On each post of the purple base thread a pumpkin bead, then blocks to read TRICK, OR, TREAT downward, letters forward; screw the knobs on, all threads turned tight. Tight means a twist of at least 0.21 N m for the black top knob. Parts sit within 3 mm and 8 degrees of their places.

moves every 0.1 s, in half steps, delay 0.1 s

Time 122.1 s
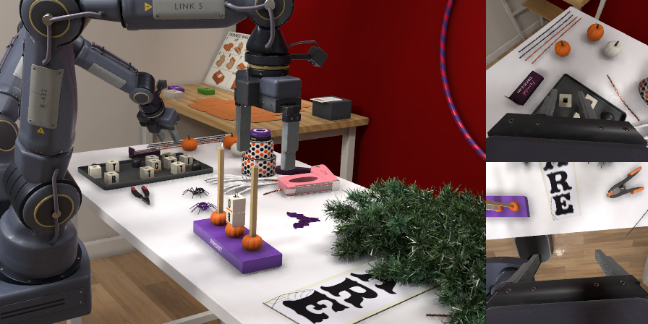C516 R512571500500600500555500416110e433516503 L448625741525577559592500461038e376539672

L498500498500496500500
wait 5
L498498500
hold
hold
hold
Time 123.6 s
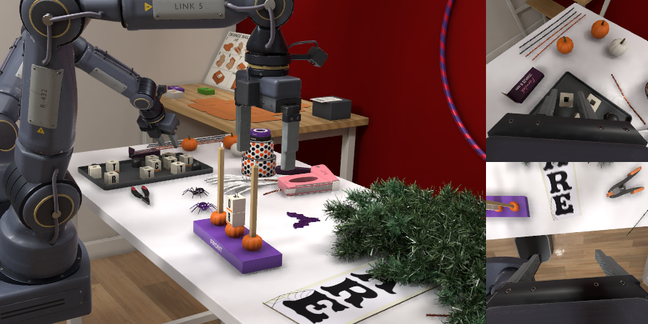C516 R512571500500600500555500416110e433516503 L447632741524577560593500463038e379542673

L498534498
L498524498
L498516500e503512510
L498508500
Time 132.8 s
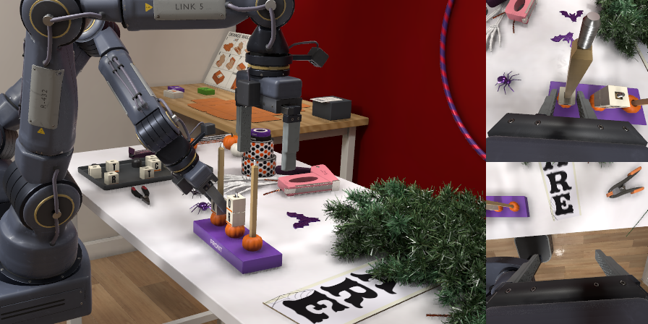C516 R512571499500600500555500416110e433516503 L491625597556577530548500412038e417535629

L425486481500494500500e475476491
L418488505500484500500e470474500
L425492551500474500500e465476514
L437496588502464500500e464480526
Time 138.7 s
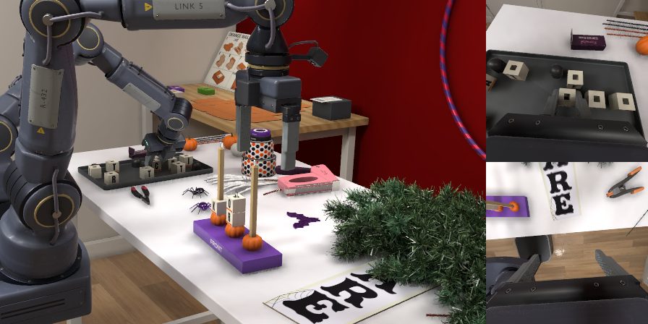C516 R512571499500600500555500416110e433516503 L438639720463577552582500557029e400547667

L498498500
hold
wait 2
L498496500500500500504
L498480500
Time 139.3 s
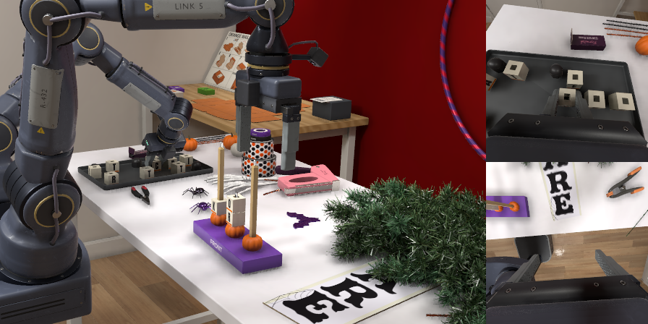C516 R512571499500600500555500416110e433516503 L438639720463577552582500557029e401547667

L498458498
L500434494500502498500
L505420486500506500500
L516424461500516500500
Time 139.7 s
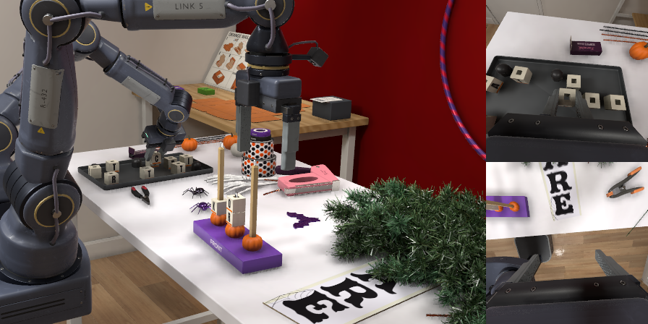C516 R512571499500600500555500416110e433516503 L438632720464577553582500557029e398543665

L528434434502526500500
L535448416502534500500e478458465
L540454405500538500500e478464467
L540460407498538500500
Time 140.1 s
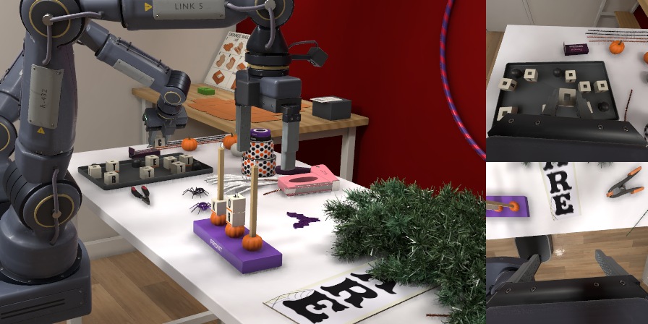C516 R512571499500600500555500416110e433516503 L443618708473576559591499542029e393533658

L540462407500538500500
L542460403500538500500
L540462405500538500500
L542460405498538500500
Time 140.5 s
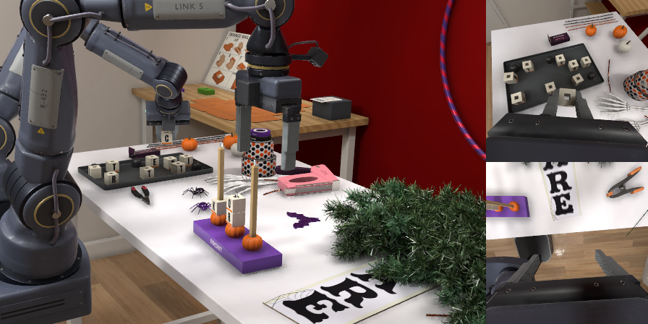C516 R512571499500600500555500416110e433516503 L452610689490576564599500516029e389527651

L542460403500538500500
L540460403500538500500
L540460403500538500500e497490482
L540460403500538500500
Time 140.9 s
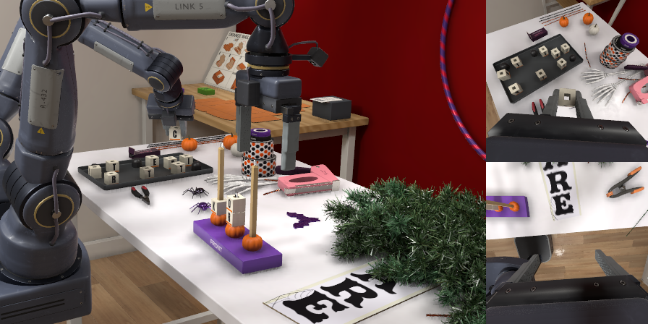C516 R512571499500600500555500416110e433516503 L461602669507576564599500488029e387523645

L542462403500540500500
L540462403500538500500
L540460401498538500500
L540460401498538500500
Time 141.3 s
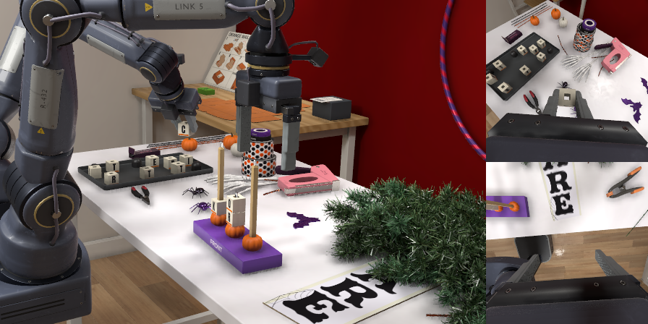C516 R512571499500600500555500416110e433516503 L470594649524576560592500462029e387521642

L542460401500540500500
L542462399500540498500
L540464399500540498500e523504487
L540472401500538500500
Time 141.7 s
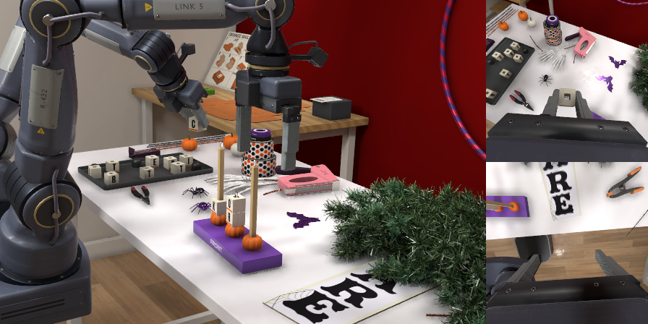C516 R512571499500600500555500416110e433516503 L480585626541577549576500436029e391521637

L544478401500538500500
L544490405498536500500
L541498415500534498500
L532502434500526498500
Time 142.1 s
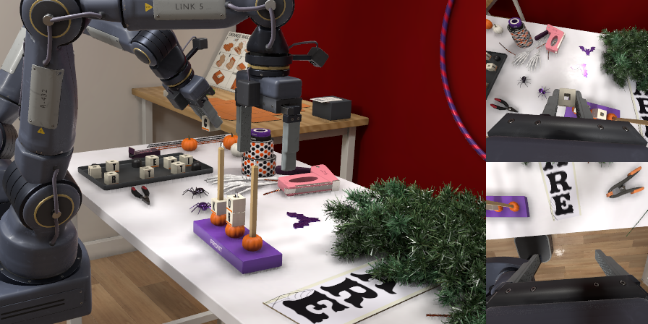C516 R512571499500600500555500416110e433516503 L488582608551577539560501420029e397522633

L521502455500518498500
L511500477498510500500
hold
hold
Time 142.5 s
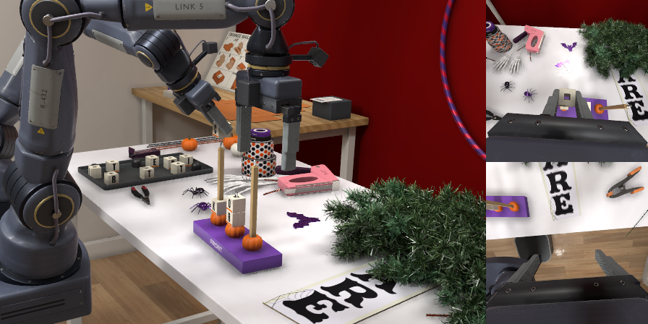C516 R512571499500600500555500416110e433516503 L493583598556577531548500412029e402524631

hold
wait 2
L494498502
hold
hold
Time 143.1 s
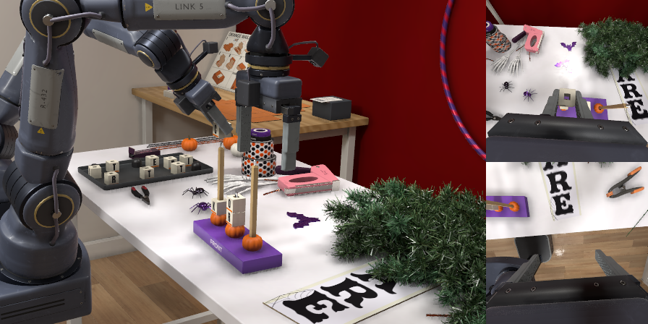C516 R512571499500600500555500416110e433516503 L493583598556577530547500412029e402524631

hold
L496510500
L496522500
L496528500
L496526500
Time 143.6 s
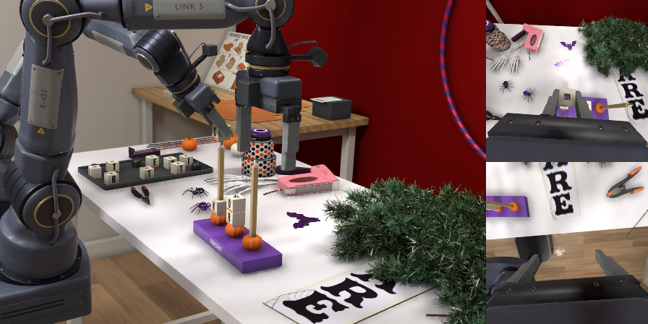C516 R512571499500600500555500416110e433516503 L493585598556577530547500412029e402524631

L496532500e514510505
L496540500
L496556500
L496570500
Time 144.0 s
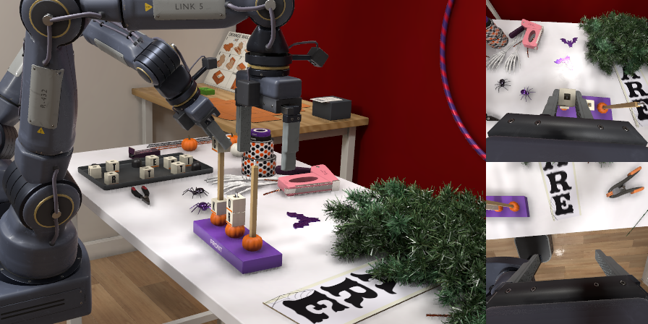C516 R512571499500600500555500416110e433516503 L493592598556577530547500412029e404526632

L496584500
L496584500
L496574500
L496560500
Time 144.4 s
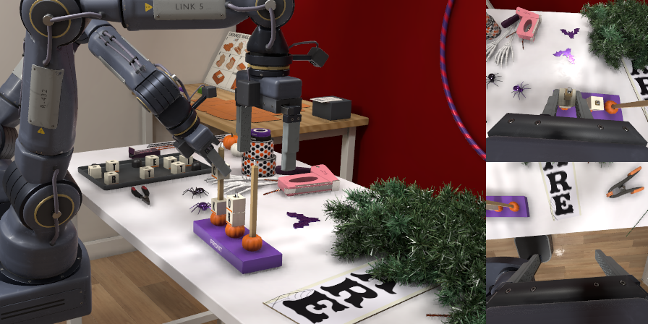C516 R512571499500600500555500416110e433516503 L493608598556577530548500412029e410529630

L496542500
L496526500
L496510500
L496502500
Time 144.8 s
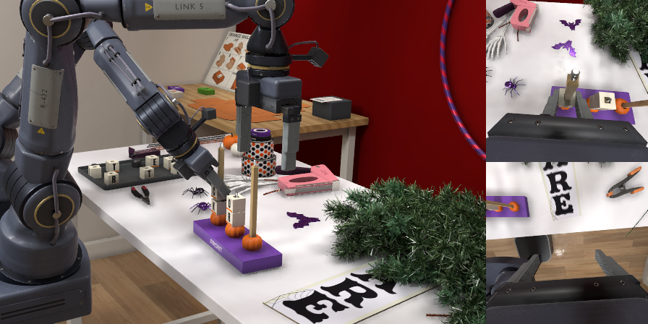C516 R512571499500600500555500416110e433516503 L493618598556577530548500412029e414532629

hold
hold
L496498500500500502510
L496498500500500502509
hold
